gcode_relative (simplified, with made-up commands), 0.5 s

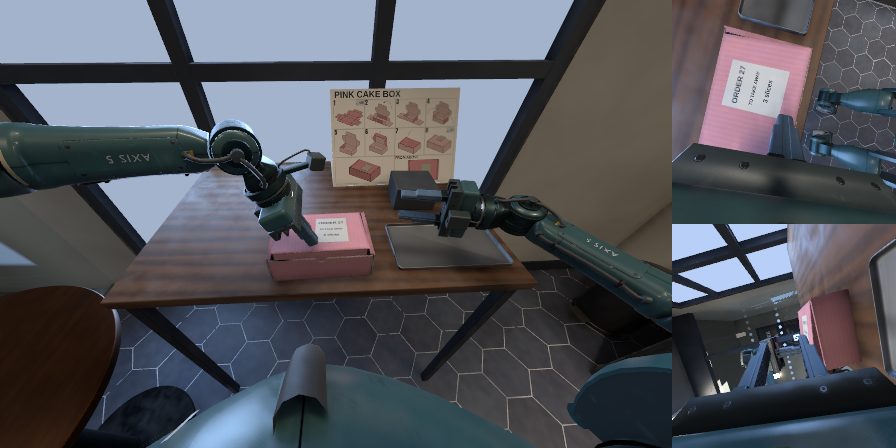R 470 -194 976, 35 94 -7, -3 -6 -100, 40. L 423 7 946, 2 -42 -91, -100 3 -3, 0. Base. Head -6 42. Camera 112 -9 1260, 74 -8 -67, -11 -99 0

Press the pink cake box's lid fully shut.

T2 G91 G1 X-0.9 Y0.1 Z-27.8
